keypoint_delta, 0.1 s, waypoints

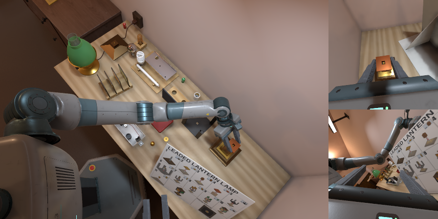R -5 894 -55, -8 -4 100, 50 86 8, 128. L 376 1004 187, 43 77 -47, -74 0 -67, 53. Base. Camera 1927, 3 94 35, 100 -3 0

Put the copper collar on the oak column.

R499500501501500500501500499 L499518501509499505494499492 B500500500
